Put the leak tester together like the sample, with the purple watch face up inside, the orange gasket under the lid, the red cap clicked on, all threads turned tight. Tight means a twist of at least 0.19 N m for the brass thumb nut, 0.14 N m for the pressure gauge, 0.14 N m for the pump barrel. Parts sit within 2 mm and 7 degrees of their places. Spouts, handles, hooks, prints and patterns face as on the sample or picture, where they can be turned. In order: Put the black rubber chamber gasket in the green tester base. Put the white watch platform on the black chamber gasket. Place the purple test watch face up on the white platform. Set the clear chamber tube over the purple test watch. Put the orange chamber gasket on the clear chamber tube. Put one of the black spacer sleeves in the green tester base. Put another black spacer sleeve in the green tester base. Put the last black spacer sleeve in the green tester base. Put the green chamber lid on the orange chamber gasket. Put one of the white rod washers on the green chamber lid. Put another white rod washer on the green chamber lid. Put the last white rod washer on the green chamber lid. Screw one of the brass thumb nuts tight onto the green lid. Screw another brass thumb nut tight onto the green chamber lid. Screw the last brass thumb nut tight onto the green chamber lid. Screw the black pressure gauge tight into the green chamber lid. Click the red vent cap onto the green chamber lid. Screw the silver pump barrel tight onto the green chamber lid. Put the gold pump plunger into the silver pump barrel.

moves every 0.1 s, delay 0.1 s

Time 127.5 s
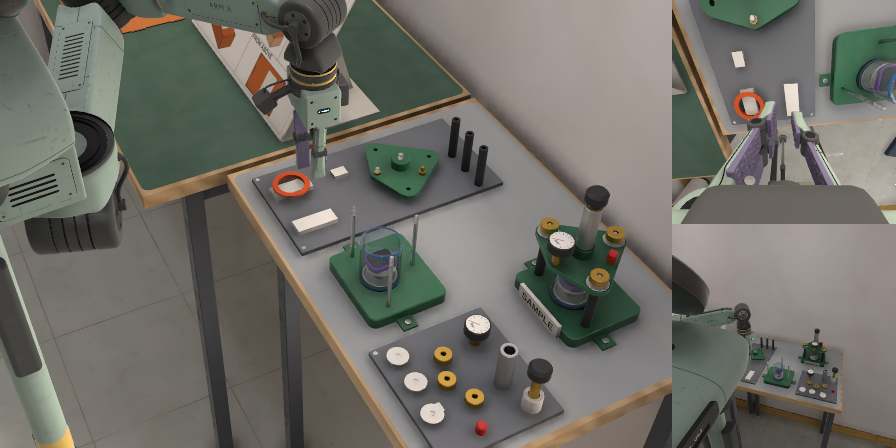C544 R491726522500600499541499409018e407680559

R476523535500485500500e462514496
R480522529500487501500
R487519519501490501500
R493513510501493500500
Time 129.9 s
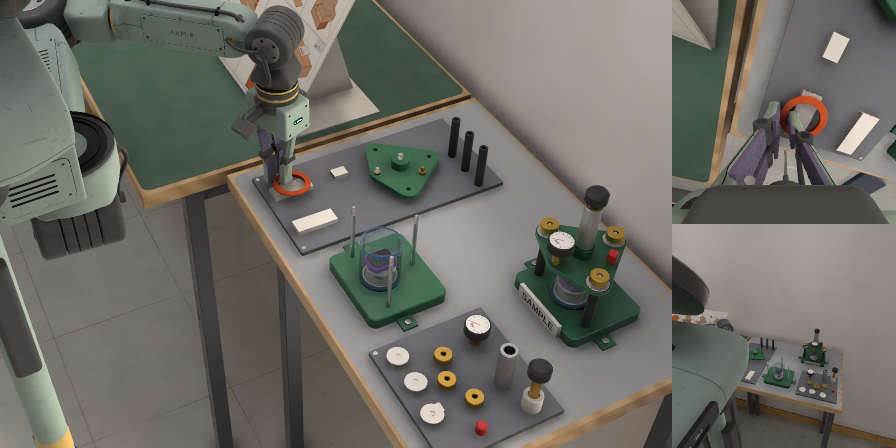C544 R480741537500600500574500433009e392687557

R507480488500494500500
R512477479500490500500
R517474471500487500500
R520473466499486500500e531471497
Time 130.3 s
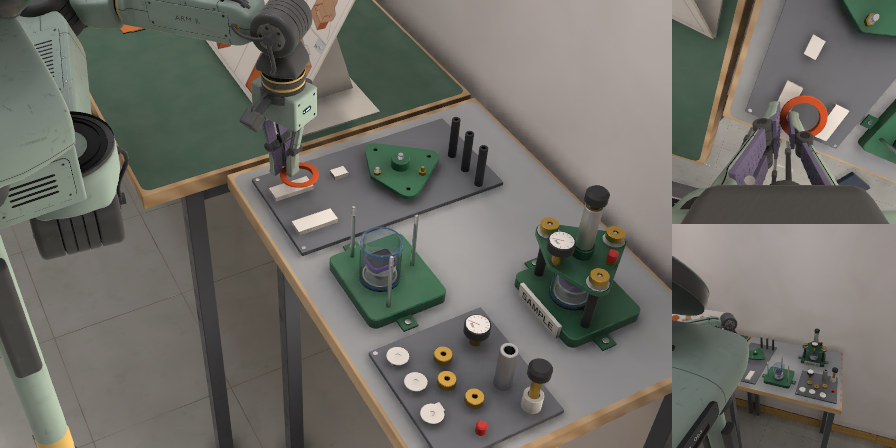C544 R485732529500600501582500443009e399679557

R522473464499485500500e534471496
R522473463499484500500e538484499
R522475463500484500500e540489499
R522478463500484500500e543493498
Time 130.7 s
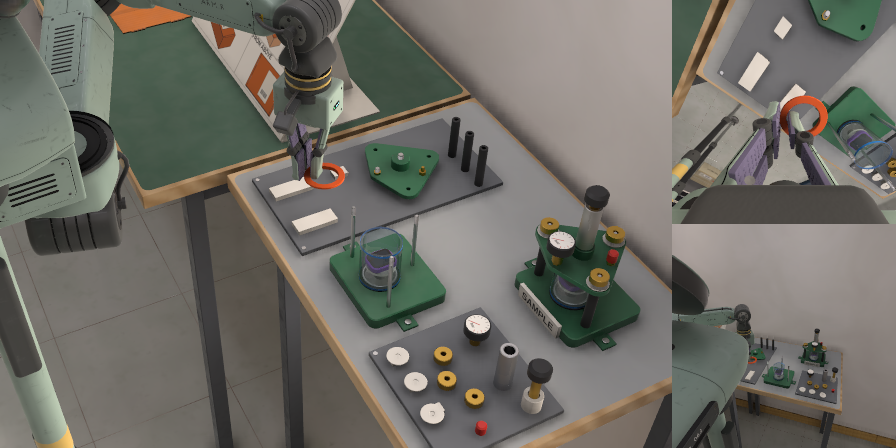C544 R495719510500600501594501467009e416670556

R522484462499483500500e545499498
R522490463499483500500e544499495
R523495462500483499500e546500492
R523500461500483499500e545500490
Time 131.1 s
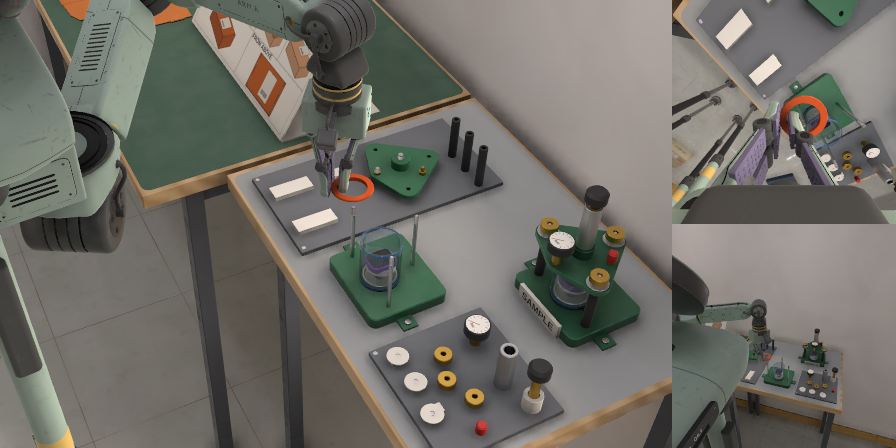C544 R504715496500600500599500489009e436668553

R520507466500483500500e536496489
R516513473500485500500e530501491
R510517482499491499500e523515498
R505518492e513518503
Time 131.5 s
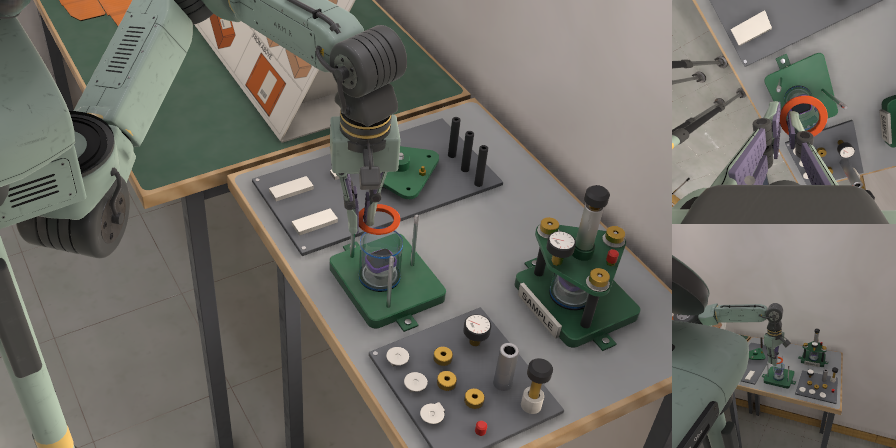C544 R511721483500600500600500509009e450670549

R501511498
R500503500
R500500500
hold
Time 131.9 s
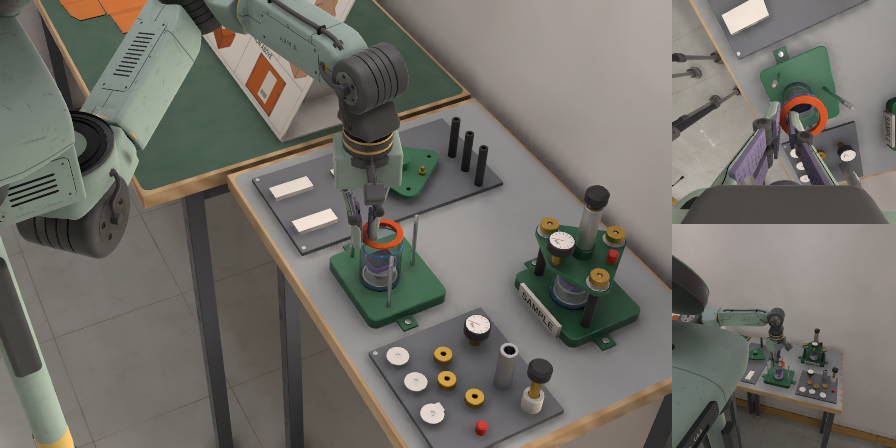C544 R511723483500600500600500509009e451672550

R500500500
R500502499502500501500
R500504499503500503500
R500505500
R500506500
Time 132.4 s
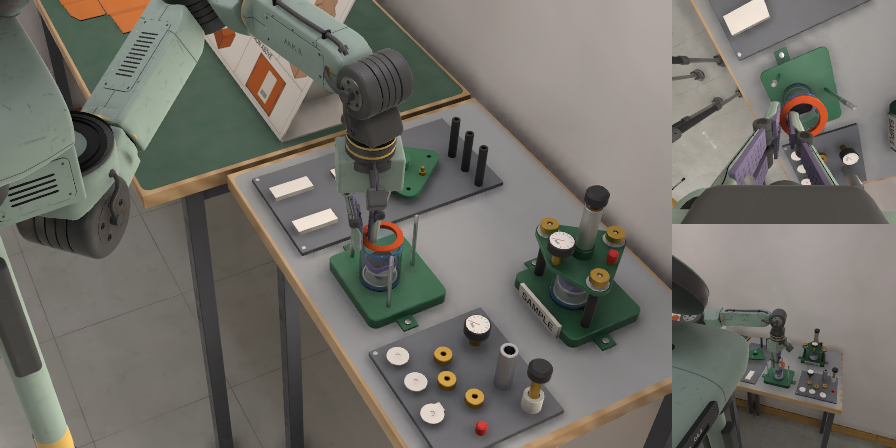C544 R511725483497600502600502509009e453672549

R500505500
R500505500
hold
hold
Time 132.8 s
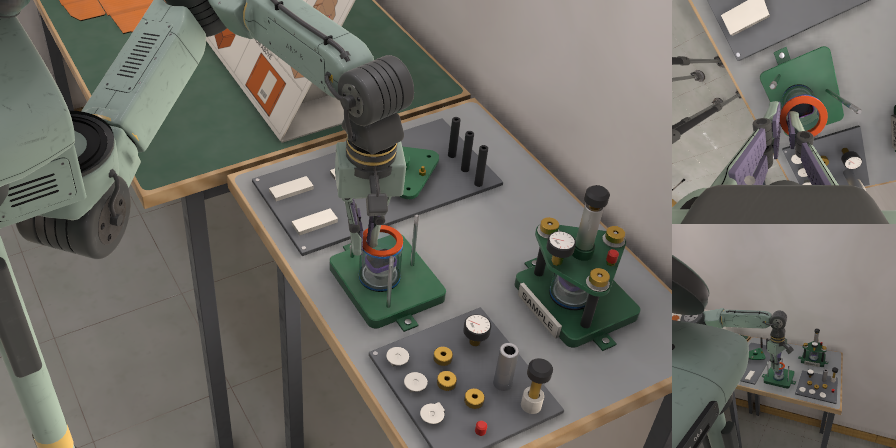C544 R511726483498600503600502509009e453672549

R500502500500500500510
hold
hold
hold
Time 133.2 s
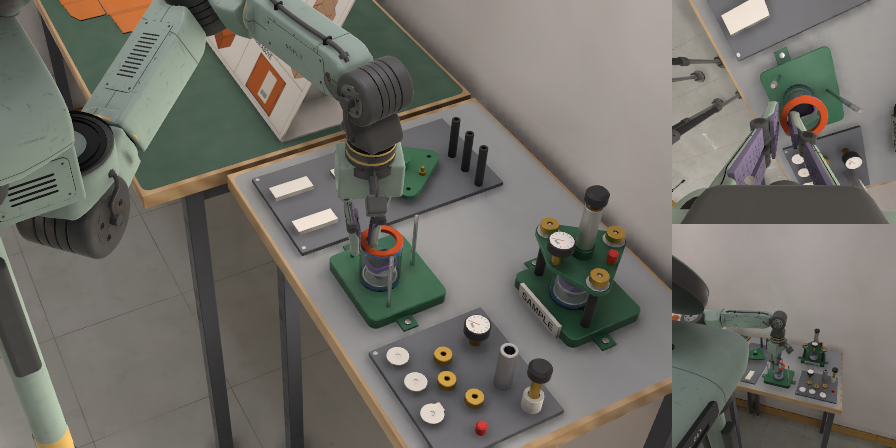C544 R511726483498600503600502509018e453672549

R501500500
R501492500
R501482502499500499500
R507475508498500498500
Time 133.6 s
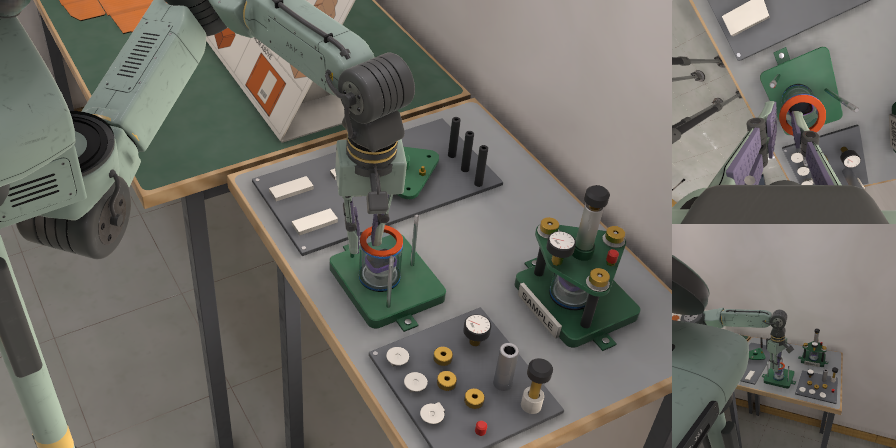C544 R512721484499600502600501509019e453671549

R514474517498499498506
R523483527
R530495534500499500500
R533502537500499500500e505506500
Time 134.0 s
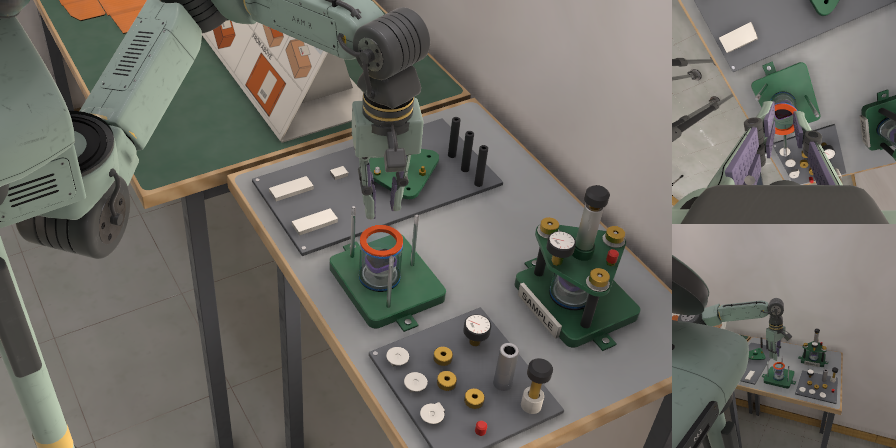C544 R521715494500600500599500510025e452672550

R533504538500499500500e507506499
R532504538500498499500e508506499
R533505538e511507498
R533505537501499499500e513506496
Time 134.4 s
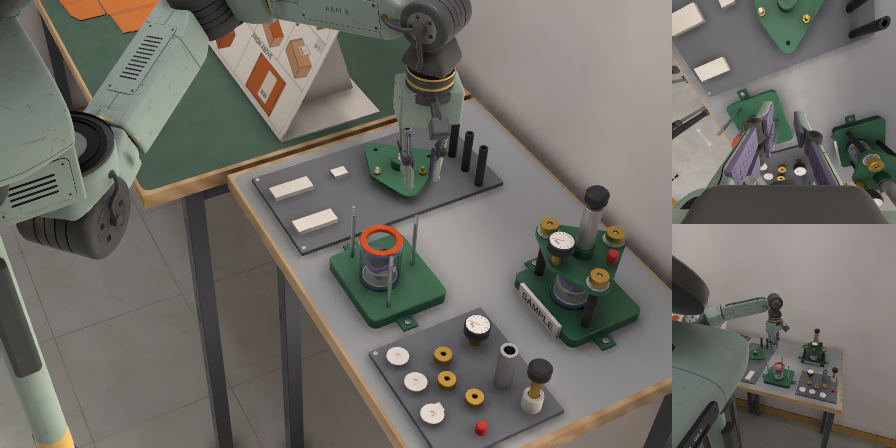C544 R537717512500600499599500513025e456675549

R534505538501499500500e516506494
R533505537501499500500e518506492
R532505537501498499500e519506491
R532506537e520506490
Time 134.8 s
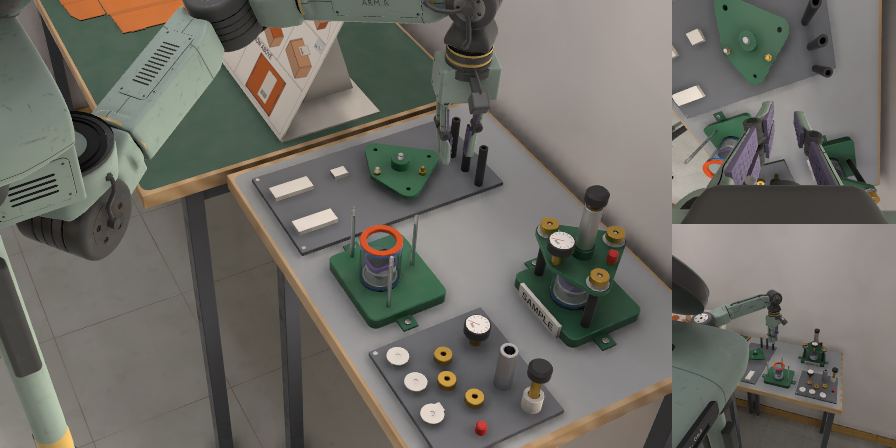C544 R551719529499600499599501515025e464678546

R528506532e520505489
R521508524
R514510515501499499500
R507507507
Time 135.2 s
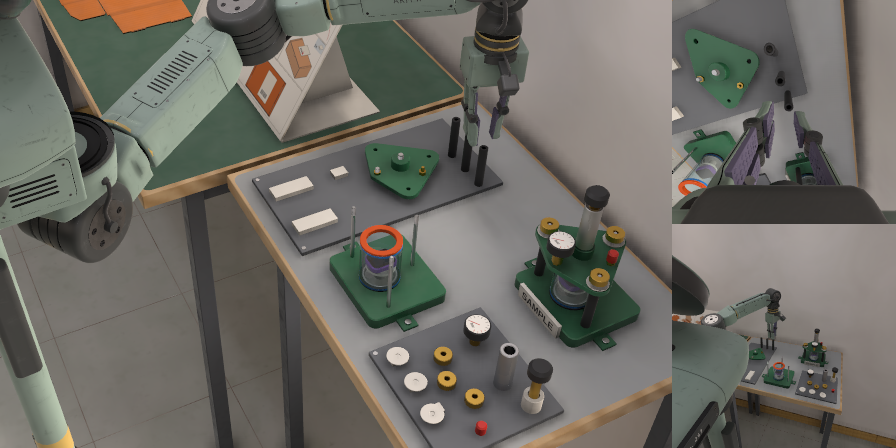C544 R559722537500600499599500516025e471681542

hold
hold
hold
R500509498500504500500
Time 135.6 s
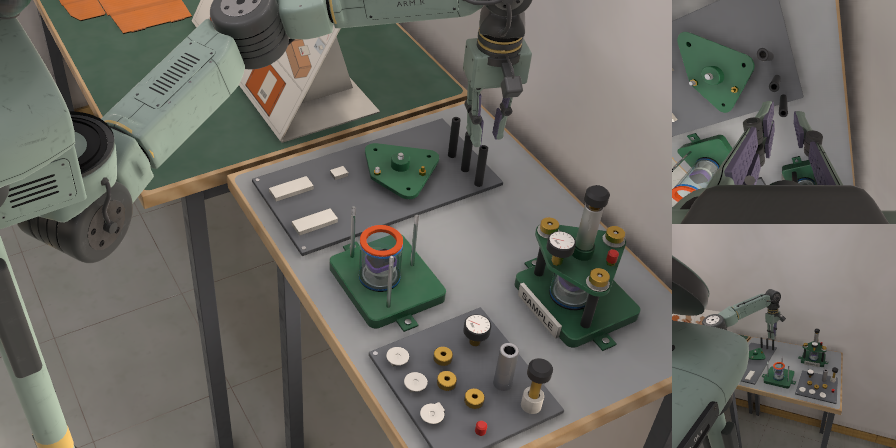C544 R559723538500600500599500515025e471681542

R501518497500507500500
R501522498500505500500
R500520500500502500500
R499512500
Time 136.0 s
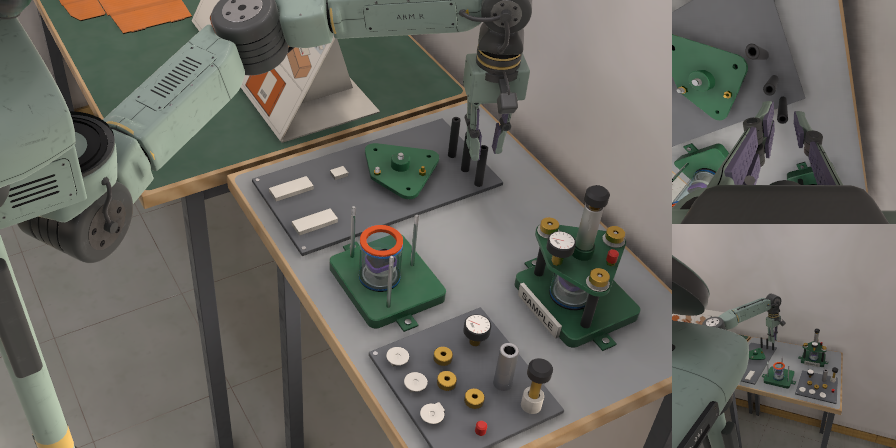C544 R559731537500600500600500509025e470685544

hold
R500500500
R500500500500500500484
hold
hold
